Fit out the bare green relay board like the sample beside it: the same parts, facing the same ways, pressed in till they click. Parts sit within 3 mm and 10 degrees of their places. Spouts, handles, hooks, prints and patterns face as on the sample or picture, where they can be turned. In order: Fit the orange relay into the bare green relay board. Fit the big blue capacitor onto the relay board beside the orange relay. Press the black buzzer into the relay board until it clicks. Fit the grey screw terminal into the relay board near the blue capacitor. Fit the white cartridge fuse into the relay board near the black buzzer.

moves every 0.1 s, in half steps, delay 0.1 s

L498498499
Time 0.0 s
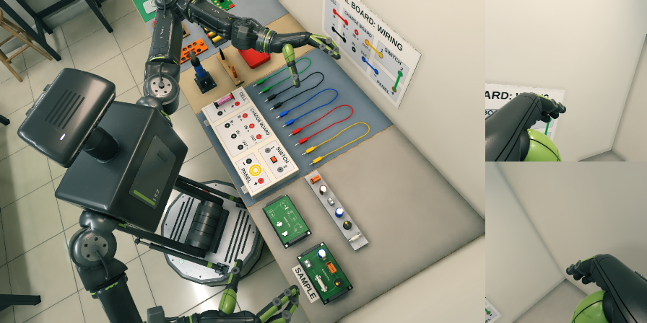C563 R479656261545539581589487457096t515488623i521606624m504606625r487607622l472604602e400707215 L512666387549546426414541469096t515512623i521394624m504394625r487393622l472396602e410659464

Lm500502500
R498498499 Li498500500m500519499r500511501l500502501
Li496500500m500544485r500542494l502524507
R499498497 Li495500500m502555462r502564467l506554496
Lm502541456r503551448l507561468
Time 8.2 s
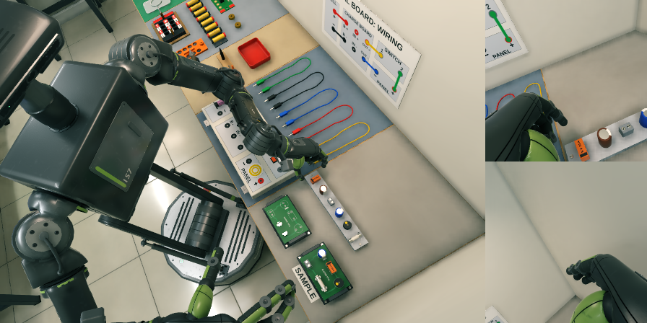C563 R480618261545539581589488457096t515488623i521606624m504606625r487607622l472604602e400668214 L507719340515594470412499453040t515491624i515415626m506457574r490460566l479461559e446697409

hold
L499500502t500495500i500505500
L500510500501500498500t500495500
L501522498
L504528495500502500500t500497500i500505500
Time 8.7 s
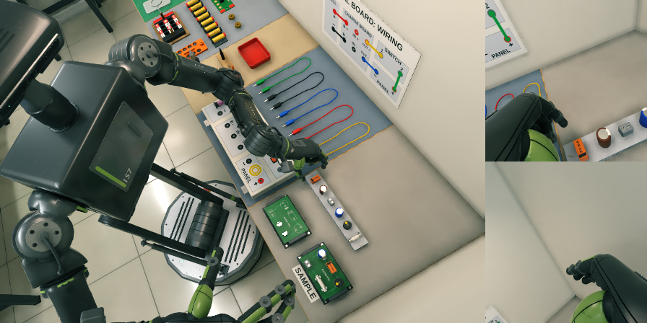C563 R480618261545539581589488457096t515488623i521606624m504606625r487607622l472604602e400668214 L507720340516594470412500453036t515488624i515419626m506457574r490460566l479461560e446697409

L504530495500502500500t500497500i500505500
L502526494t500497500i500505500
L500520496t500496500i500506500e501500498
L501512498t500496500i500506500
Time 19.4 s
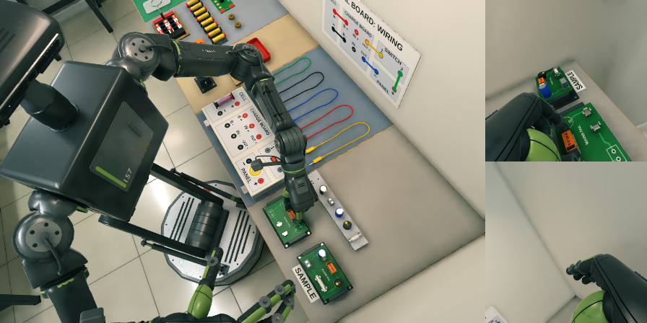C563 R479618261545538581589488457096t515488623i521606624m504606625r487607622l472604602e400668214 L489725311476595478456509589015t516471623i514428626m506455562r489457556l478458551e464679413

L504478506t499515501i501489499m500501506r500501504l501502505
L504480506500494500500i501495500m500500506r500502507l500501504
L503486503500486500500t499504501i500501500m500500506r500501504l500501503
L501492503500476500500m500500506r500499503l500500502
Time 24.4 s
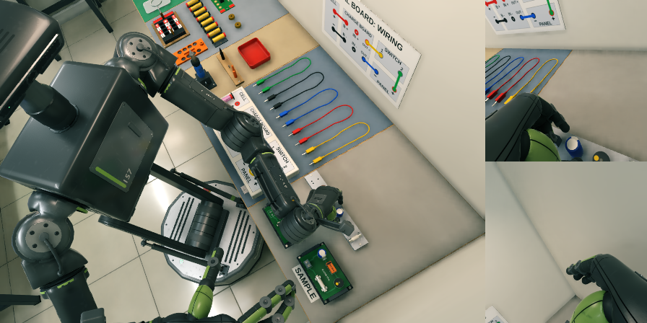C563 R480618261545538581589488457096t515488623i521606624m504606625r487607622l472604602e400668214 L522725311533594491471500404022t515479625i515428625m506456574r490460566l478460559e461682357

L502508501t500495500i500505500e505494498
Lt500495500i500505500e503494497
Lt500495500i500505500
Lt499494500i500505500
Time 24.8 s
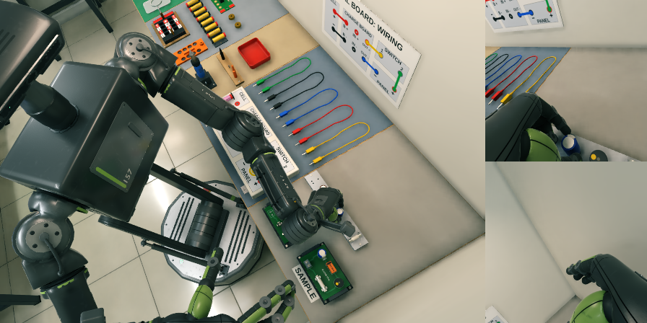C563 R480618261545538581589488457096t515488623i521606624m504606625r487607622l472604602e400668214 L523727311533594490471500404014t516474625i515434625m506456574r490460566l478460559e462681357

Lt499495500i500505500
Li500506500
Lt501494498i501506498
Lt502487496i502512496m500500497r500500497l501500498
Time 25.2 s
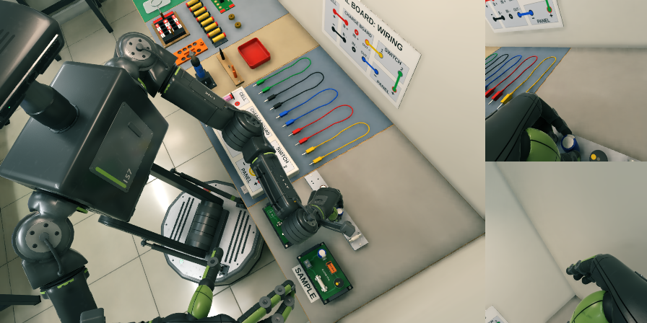C563 R480618261545538581589488457096t515488623i521606624m504606625r487607622l472604602e400668214 L523727311533594490471500404009t515471625i515437626m506456574r490460566l478460559e462681357

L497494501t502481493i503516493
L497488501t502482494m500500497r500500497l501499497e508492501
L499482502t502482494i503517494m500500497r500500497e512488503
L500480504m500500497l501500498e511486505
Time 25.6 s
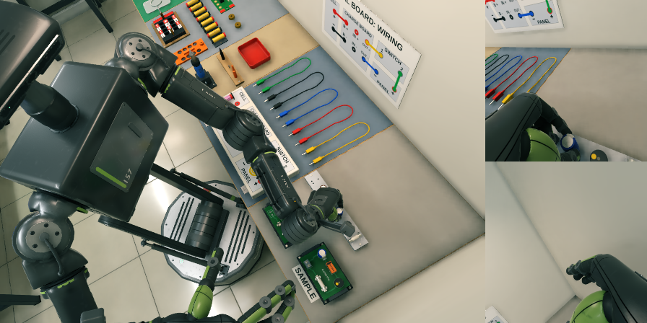C563 R480618261545538581589488457096t515488623i521606624m504606625r487607622l472604602e400668214 L523726310533594490471500404007t515469624i516438625m506456571r490460563l479460557e463680357

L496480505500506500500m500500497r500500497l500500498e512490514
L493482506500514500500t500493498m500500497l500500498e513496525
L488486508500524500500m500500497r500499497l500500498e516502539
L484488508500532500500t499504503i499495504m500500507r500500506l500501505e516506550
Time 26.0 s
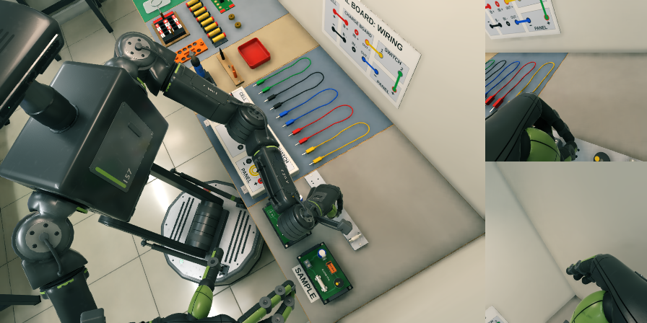C563 R480618261545538581589488457096t515488623i521606624m504606625r487607622l472604602e400668214 L522722311532594488464500407000t516459622i518448622m506456567r490460560l478460554e465679361

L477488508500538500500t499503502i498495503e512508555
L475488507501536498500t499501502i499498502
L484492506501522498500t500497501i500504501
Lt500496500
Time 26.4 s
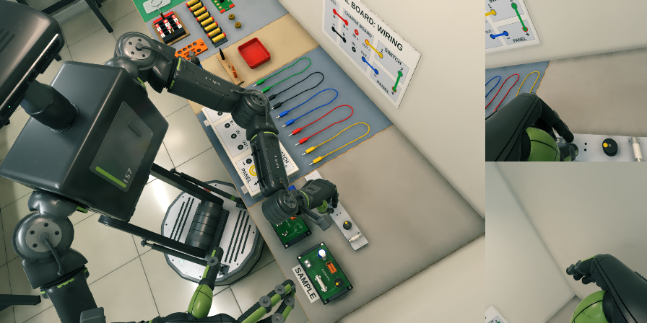C563 R480618261545538581589488457096t515488623i521606624m504606625r487607622l472604602e400668214 L517720312529594481441502419000t515461624i516444625m506456574r490460566l478461559e468680372

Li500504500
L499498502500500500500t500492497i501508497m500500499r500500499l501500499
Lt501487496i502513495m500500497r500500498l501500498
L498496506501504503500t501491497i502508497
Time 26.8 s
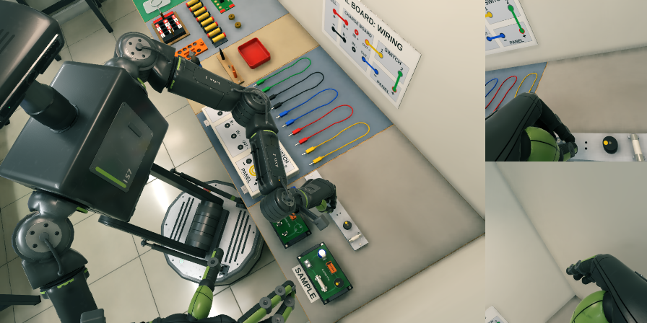C563 R480618261545538581589488457096t515488623i521606624m504606625r487607622l472604602e400668214 L517720312529594480440502420000t515459624i516448626m506456574r490460565l479461559e468681374

L496496505506510507500t501504499i500496499m500501500l500500499
L498496506510518513500t500516500i499484500m500501502r500500502l500500501
L498496506512524518500t500519500i498482500l500500502
L498494506511526520500t500515501
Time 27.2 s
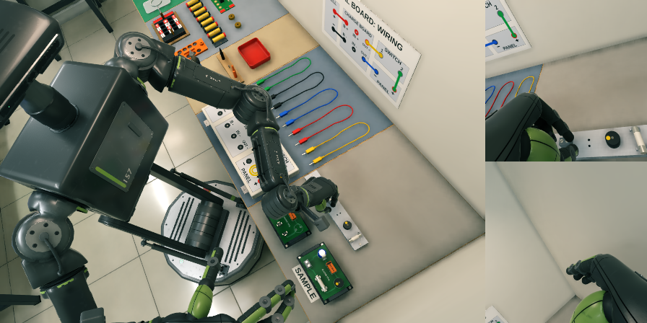C563 R480618261545539581589488457096t515488623i521606624m504606625r487607622l472604602e400668214 L516720313520596483432501427004t515466624i516439625m506457573r490460565l479461558e469679375

L498496506511528520500i499494500
L498496506511530520500t500502500
L497496507511530520500
L495498507512530518500
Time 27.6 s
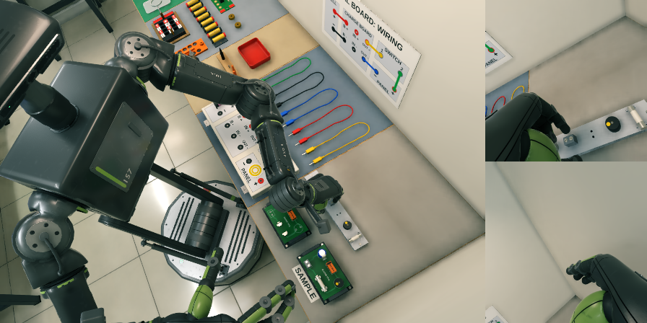C563 R480618261545538581589488457096t515488623i521606624m504606625r487607622l472604602e400668214 L515719314502599489418495443019t515477624i515430625m507457574r490460566l479461560e471676377

L496498505510532517500
L496498505509532519500e512480507
L495498507509532519500
L495498507508532516500
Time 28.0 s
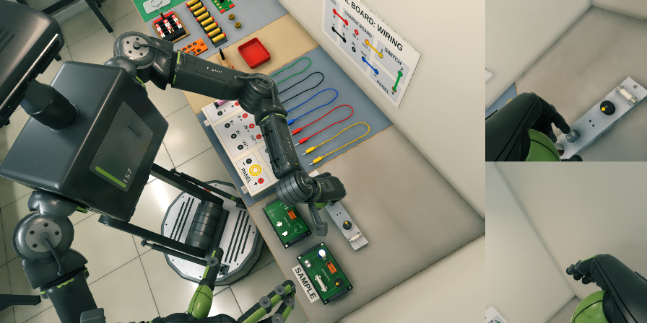C563 R480618261545538581589488457096t515488623i521606624m504606625r487607622l472604602e400668214 L514719315486599499408486464019t515477624i515430625m507457574r490460566l479461560e474673379

L493500506506532516500
L493498506506532516500
L493498506506532516500t500499500
L492500508506534516500
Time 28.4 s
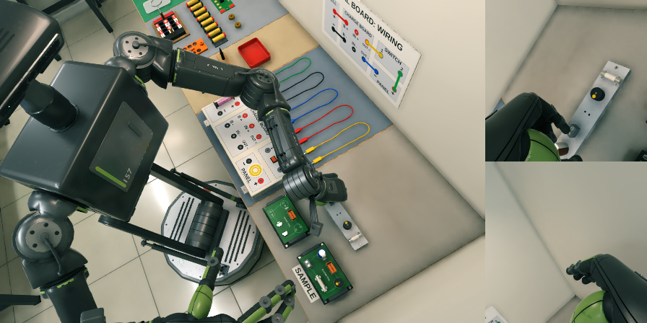C563 R480618261545538581589488457096t515488623i521606624m504606625r487607622l472604602e400668214 L512719316475596509404476487019t515477624i515430625m507457574r490460566l479461560e475670381

L492500508505534515500
L491498507503534514500
L491498507503534514500
L489500506503534514500
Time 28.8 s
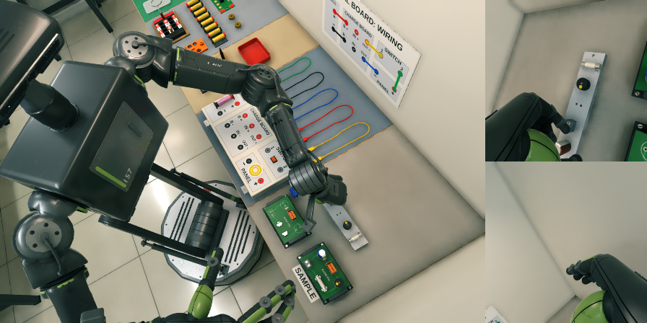C563 R480618261545538581589488457096t515488623i521606624m504606625r487607622l472604602e400668214 L510719317468593520407465511018t515476624i515430625m507457574r490460566l479461560e476669383

L488500508501534513500
L490500509500536511500
L490498509500536511500e507490509
L488500508500534511500e505490509
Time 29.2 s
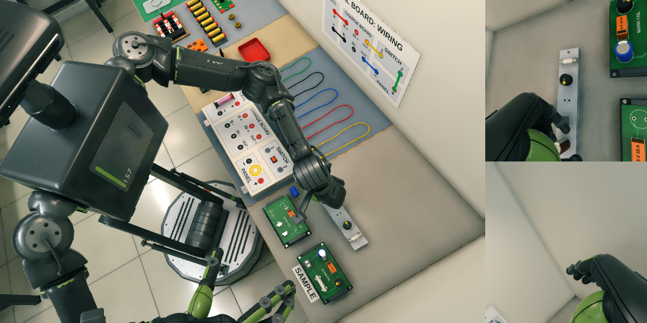C563 R480618261545538581589488457096t515488623i521606624m504606625r487607622l472604602e400668214 L508720319466589530417457535018t515476624i515430625m507457574r490460566l479461560e477668385

L487500510500534511500
L487500510498536510500
L487500510496536509500
L485500509494536508500
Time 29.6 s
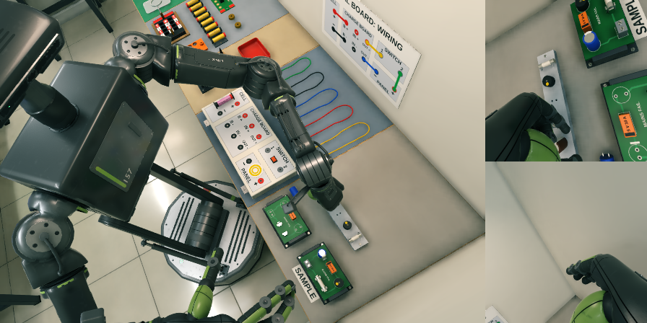C563 R480618261545538581589488457096t515488623i521606624m504606625r487607622l472604602e400668214 L506720321469587538433452556018t515476624i515430625m507457574r490460566l479461560e477666387

L485500509494536508500
L485500511494536508500
L485500509495536507500
L485500509493536506500
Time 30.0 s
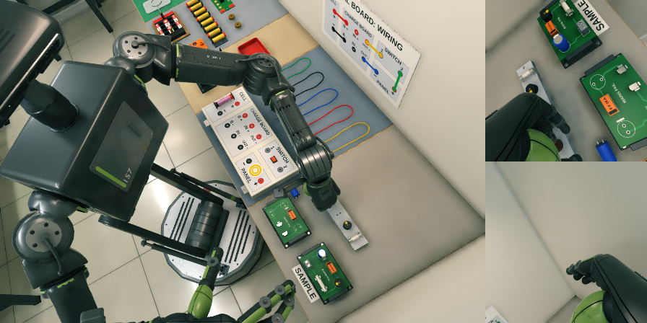C563 R480618261545538581589488457096t515488623i521606624m504606625r487607622l472604602e400668214 L503720322475587542454451574018t515476624i515430625m507457574r490460566l479461560e477667390

L485498511491536505500
L486498512490536504500
L486500512490536502500
L486500514490534502500
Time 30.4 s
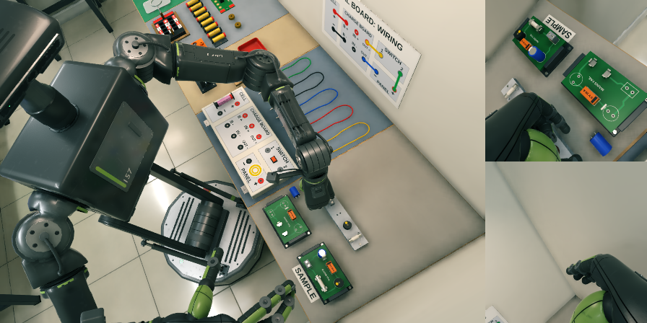C563 R480618261545538581589488457096t515488623i521606624m504606625r487607622l472604602e400668214 L501721324484589542478456587018t515476624i515430625m507457574r490460566l479461560e476667394

L485500511488534502500
L485500511488536502500
L486500512487536501500
L486500512486534498500
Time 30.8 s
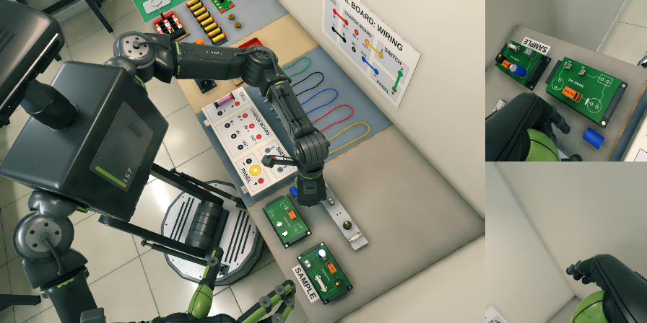C563 R480618261545538581589488457096t515488623i521606624m504606625r487607622l472604602e400668214 L498721326494593537503463593018t515476624i515430625m507457574r490460566l479461560e475668399

L486500512486534498500
L486500512486534498500
L488500512484534496500
L488500512484532496500
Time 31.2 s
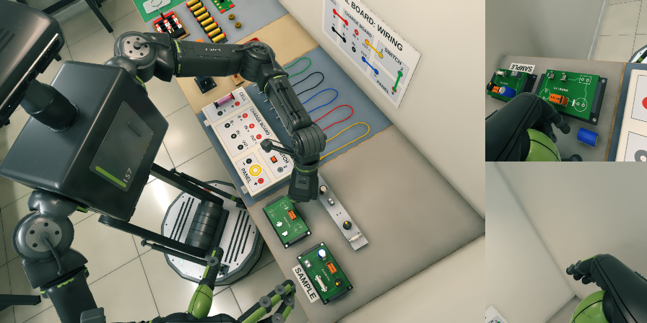C563 R480618261545538581589488457096t515488623i521606624m504606625r487607622l472604602e400668214 L496721328505596526527473593018t515476624i515430625m507457574r490460566l479461560e473669404

L486500512483532495500
L488500512483532493500
L488502512482532492500
L488502512482532492500e490498528
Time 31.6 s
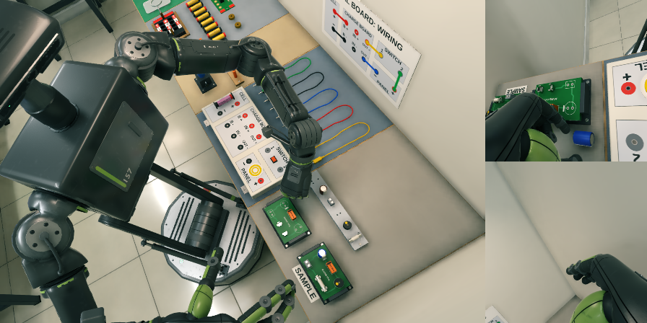C563 R480618261545538581589488457096t515488623i521606624m504606625r487607622l472604602e400668214 L494722330514598511548483586018t515476624i515430625m507457574r490460566l479461560e471671410

L488502512482532490500
L491502511480530490500
L491504511479528489500
L489504511479528487500
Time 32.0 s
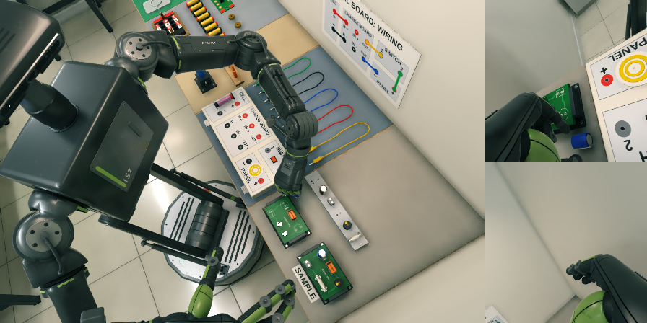C563 R480618261545539581589488457096t515488623i521606624m504606625r487607622l472604602e400668214 L492723331522597492566491574018t515476624i515430625m507457574r490460566l479461560e468671416

L491504511480528485500
L491506511478528484500
L492506510478526484500
L492506508478524484500
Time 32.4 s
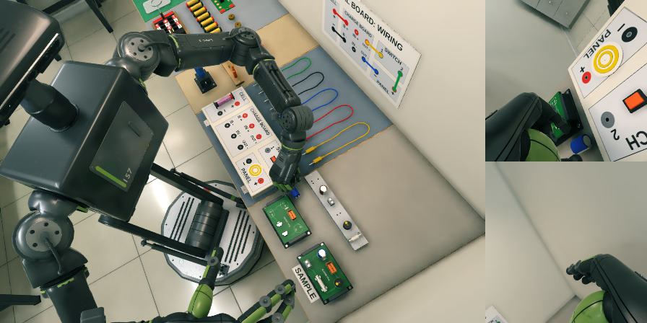C563 R480618261545539581589488457096t515488623i521606624m504606625r487607622l472604602e400668214 L490724332530591471580493560018t515476624i515430625m507457574r490460566l479461560e463672422

L494508508477524482500
L494508508481520483500
L496506505486516488500
L497504501492510492500
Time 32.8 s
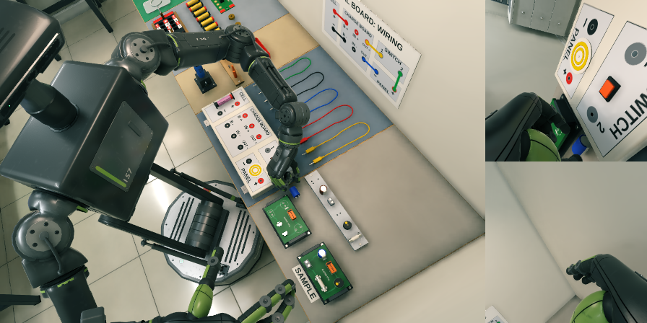C563 R480618261545539581589488457096t515488623i521606624m504606625r487607622l472604602e400668214 L490725333534581453587491548018t515476624i515430625m507457574r490460566l479461560e459674427

hold
hold
L500506500492500499500t500499500i500501500
L502512501486502498500t500496499i500504499r500500499
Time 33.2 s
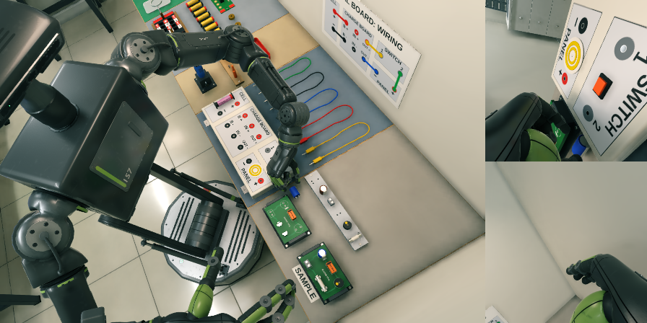C563 R480618261545539581589488457096t515488623i521606624m504606625r487607622l472604602e400668214 L490726333535579450588490546018t515476624i515430625m507457574r490460566l479461560e458675428

L504516502485502500500t499500500i500499500r500500499
L503516497487502499500t500494499i500505499m500500499l500500499
L502516496492502499500t501489498i501511498m500500497r500500497l500500497
L501512498496500500500t502484496i502516496l501500497
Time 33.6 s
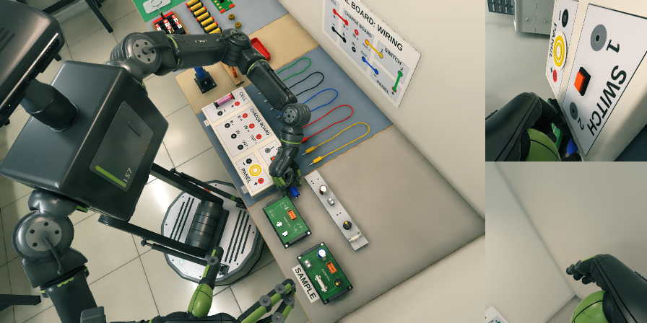C563 R480618261545539581589488457096t515488623i521606624m504606625r487607622l472604602e400668214 L491729332535573441589494545012t515472624i515433625m507457573r490460565l478461559e455678428

L500506500t500505501i500495501m500499502r500500501l500500501
Lt500509502i499492502m500500502r500500502l500500502
Lt500511502i499491502m500500502
Lt500505501i500497501m500500501r500500501
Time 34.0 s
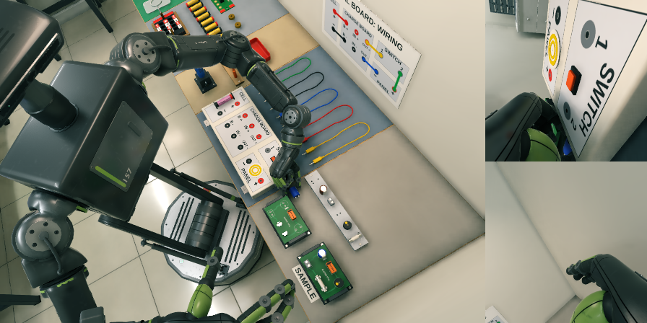C563 R480618261545539581589488457096t515488623i521606624m504606625r487607622l472604602e400668214 L491731332535572440589495546014t515473624i515432625m507457574r490460565l478461559e454679427

L498498499t500494500i500505500
L498500499
L498504499i500507500
Lt500495500i501506500
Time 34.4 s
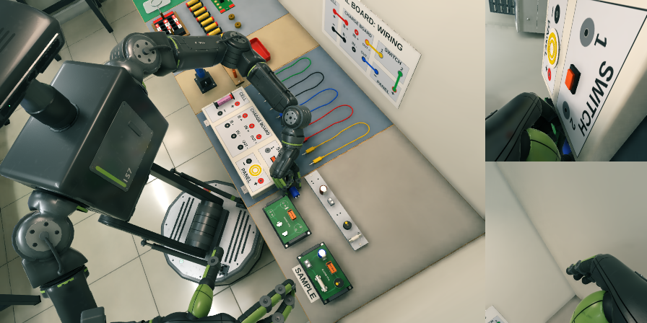C563 R480618261545539581589488457096t515488623i521606624m504606625r487607622l472604602e400668214 L491731332535573440589495546010t515470625i515435626m507457574r490460566l478461559e454679427

Lt500499500i500502500
Lt501493498i501508497m500500499r500500499
Lt501487496i502514495m500500497r500500497l501500497
Lt502482494i503518494
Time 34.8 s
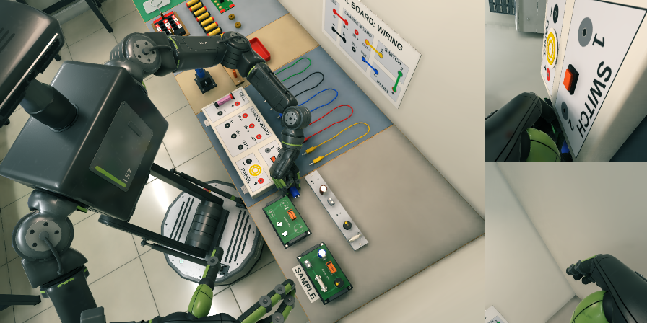C563 R480618261545539581589488457096t515488623i521606624m504606625r487607622l472604602e400668214 L491732332535573440589495546008t515469625i515437626m507456574r490460565l478461559e454679427

L498498499501502498500m500500497r500500497
Lm500500497r500500497l501500498
L497498501500500500500m500500497l501499498
Lm500500497r500500497l500500498
L499496502m500500497r500500497l500500498
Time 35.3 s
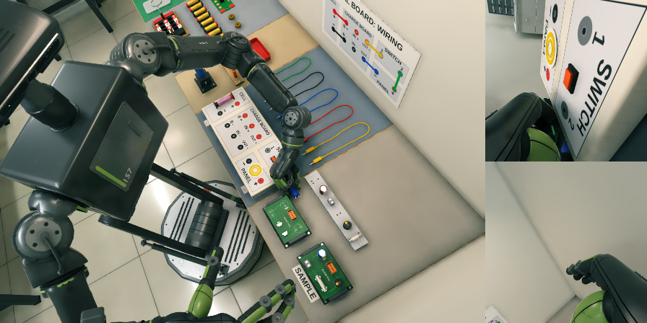C563 R480618261545539581589488457096t515488623i521606624m504606625r487607622l472604602e400668214 L491732331535573441589494545007t515468624i516437626m507456569r490460561l479460555e455679427

L499490502
L497482503m500500497r500499498l500499498
L497476503
L498472506m500500497r500499498l500499498
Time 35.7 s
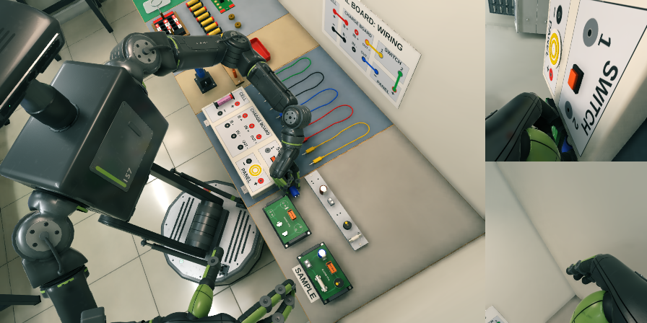C563 R480618261545539581589488457096t515488623i521606624m504606625r487607622l472604602e400668214 L491730332535573441589495545007t515468624i516437626m507456566r490460558l479460553e455679427

L496468505
L497470503
L498476504m500499499r499498499l500499499
L498486504
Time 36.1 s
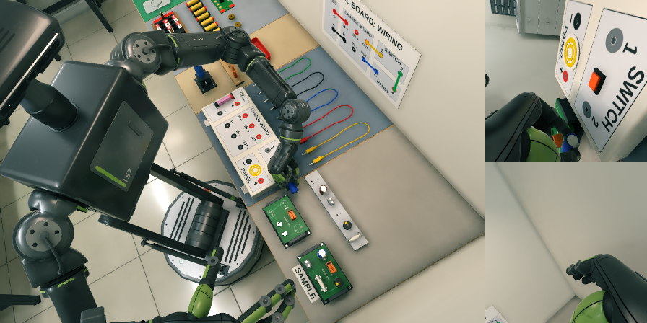C563 R480618261545539581589488457096t515488623i521606624m504606625r487607622l472604602e400668214 L490724332535573441589494545007t515468624i516437626m507456563r491459556l478459551e455676429

L497494501
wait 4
L498498499
hold
hold
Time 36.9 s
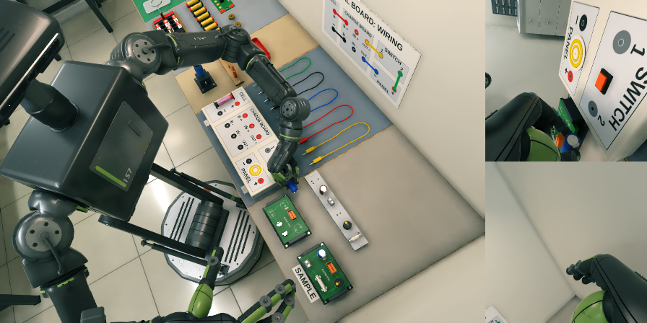C563 R480618261545539581589488457096t515488623i521606624m504606625r487607622l472604602e400668214 L490722332534573441589495545007t515468624i516437626m507455563r490457556l478458550e455676430

hold
L499492497503494503500
L502488496508488508500
L502486494512480512500
L503486493515474515500
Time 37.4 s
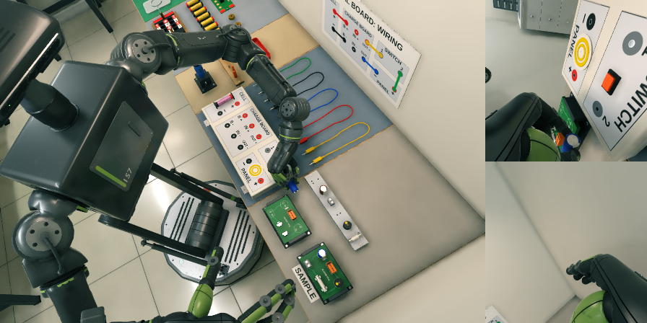C563 R480618261545539581589488457096t515488623i521606624m504606625r487607622l472604602e400668214 L491721332535575444587496549007t515468624i516437626m507455563r490457556l478458550e456675429

L506486492517472516500e522484488
L508488492516472518500
L508488490515470517500
L508490490515470515500
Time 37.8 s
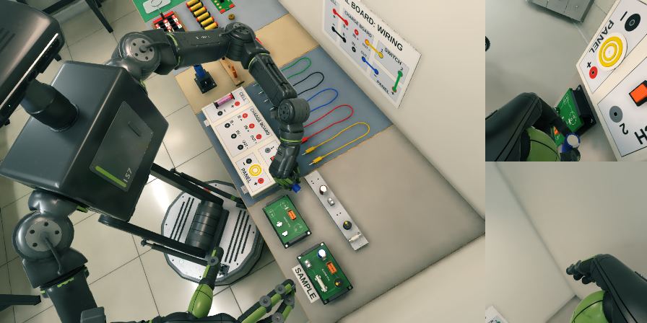C563 R480618261545539581589488457096t515488623i521606624m504606625r487607622l472604602e400668214 L492719331534586461576499565007t515468624i516437626m507455563r490457556l478458550e460672427

L508490490514470514500
L508492490512468514500
L510492491512468514500
L511490489510466513500
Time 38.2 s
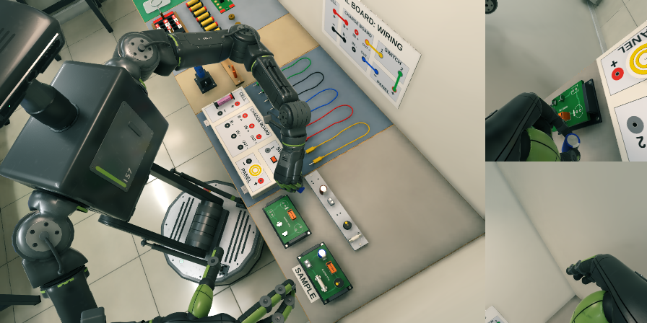C563 R480618261545539581589488457096t515488623i521606624m504606625r487607622l472604602e400668214 L494718329531593478559499581007t515468624i516437626m507455563r490457556l478458550e463671424

L514492488510466513500
L513494490508466512500
L514492488506466511500
L514492488506466511500
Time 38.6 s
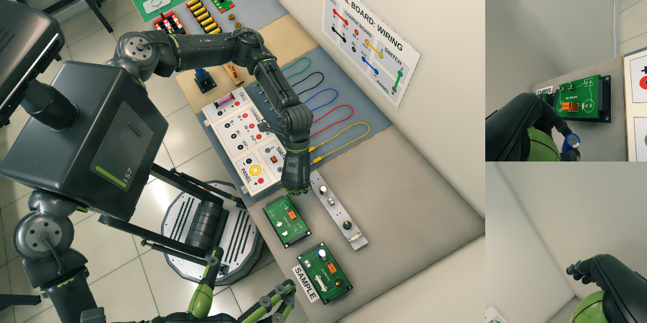C563 R480618261545539581589488457096t515488623i521606624m504606625r487607622l472604602e400668214 L497717327525597493537498593007t515468624i516437626m507455563r490457556l478458550e466671419

L515494491506466511500
L515494491504464510500
L515494489502464510500
L515496489502466510500
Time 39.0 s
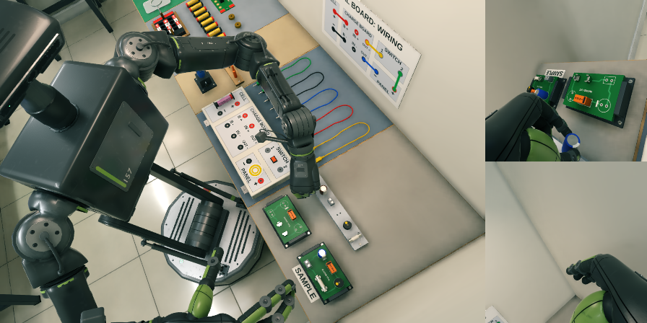C563 R480618261545539581589488457096t515488623i521606624m504606625r487607622l472604602e400668214 L501716325516599503511495599007t515468624i516437626m507455563r490457556l478458550e468671415

L517496490501464509500
L517494490499464508500
L517496490499464508500t503483494
L517496490497466507500
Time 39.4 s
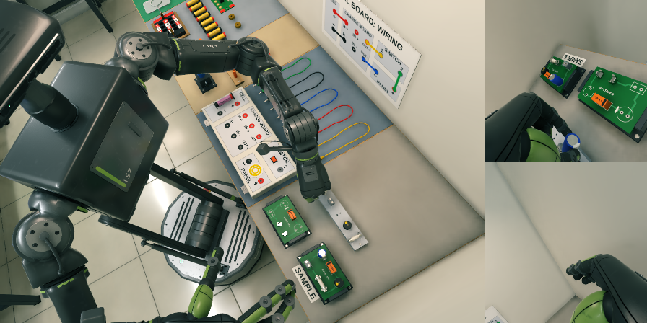C563 R480618261545539581589488457096t515488623i521606624m504606625r487607622l472604602e400668214 L504716323508599507484494599007t515468624i516437626m507455563r490457556l478458550e469673412

L515496491495464507500e504502486
L516498492495464507500
L516498492493464506500
L516498492493464506500
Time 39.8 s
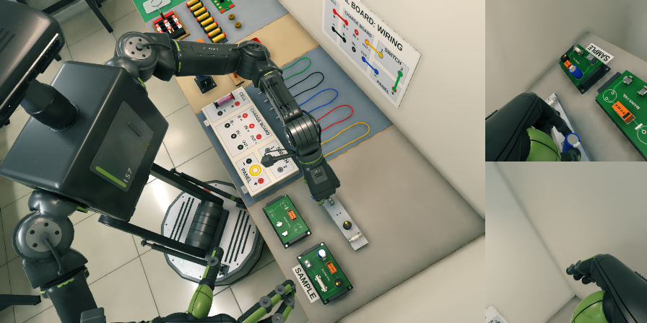C563 R480618261545539581589488457096t515488623i521606624m504606625r487607622l472604602e400668214 L508716320500600505459495591007t517468624i516437626m507455563r490457556l478458550e469673409

L516498492491466505500
L516498494491466505500
L514500493490466504500
L514500493488466504500
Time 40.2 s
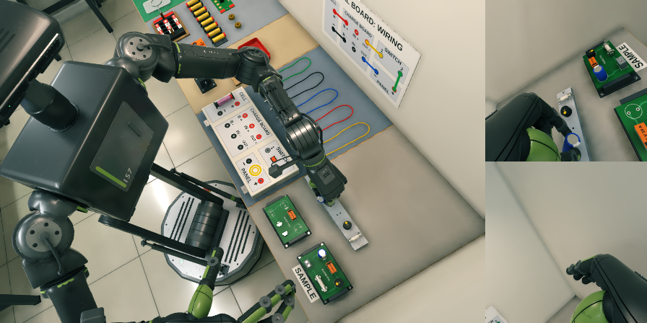C563 R480618261545539581589488457096t515488623i521606624m504606625r487607622l472604602e400668214 L512716318494600498436498577007t517468624i516437626m507455563r490457556l478458550e468676406

L515500495487466505500
L513502495485466505500
L513502495484466502500
L510502496484468502500t501484495i503518494
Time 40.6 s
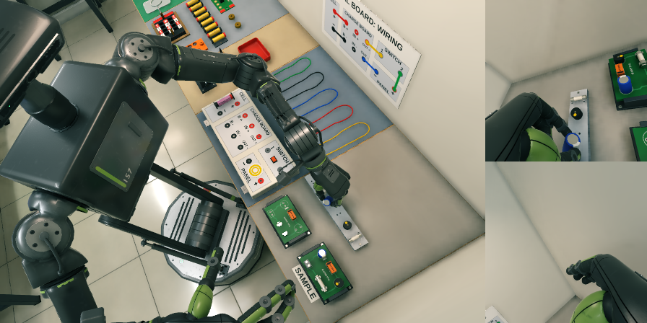C563 R480618261545539581589488457096t515488623i521606624m504606625r487607622l472604602e400668214 L516716316492599487418502557007t517468624i516437626m507455563r490457556l478458550e466680404

L510502496483468504500
L510504498481470503500
L510506498480470502500
L508504497480470502500
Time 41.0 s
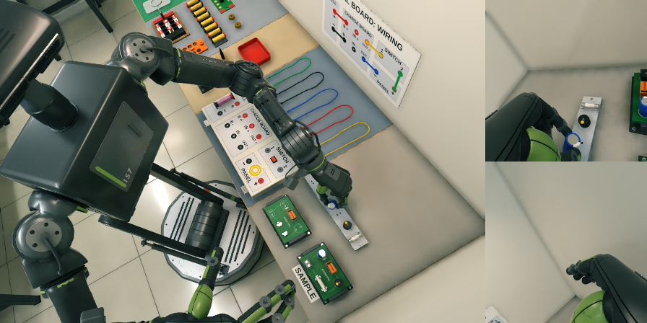C563 R480618261545539581589488457096t515488623i521606624m504606625r487607622l472604602e400668214 L518717314495596472407505535007t517468624i516437626m507455563r490457556l478458550e462685403

L505506498479470504500e479522493
L507506499477470503500
L506508500475472503500
L504508500475474503500
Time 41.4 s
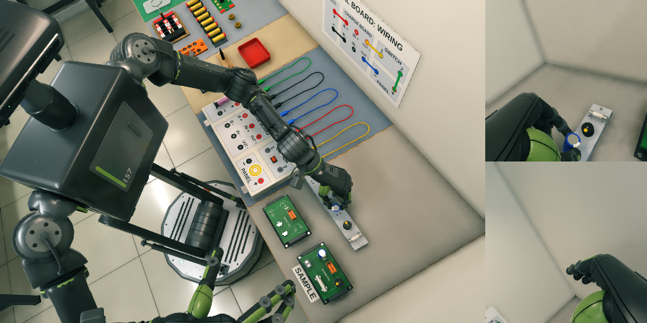C563 R480618261545539581589488457096t515488623i521606624m504606625r487607622l472604602e400668214 L521719313501590456401507512007t517468624i516437626m507455563r490457556l478458550e457691402

L502508501475474503500
L502510501473474502500
L500512500473476502500
L499514502473478502500
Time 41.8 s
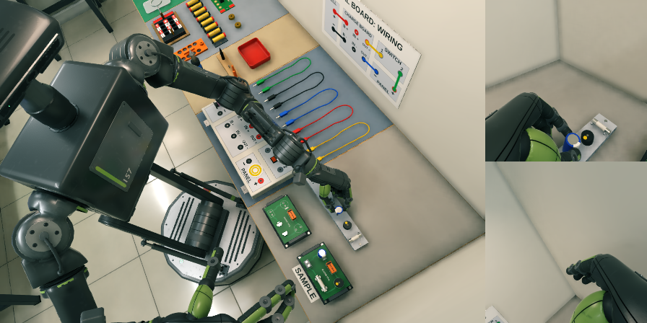C563 R480618261545539581589488457096t515488623i521606624m504606625r487607622l472604602e400668214 L522721312509580440401505491007t517468624i516437626m507455563r490457556l478458550e449697400

L499512502478482501500
L497510501482486501500
L498510504
L499508502
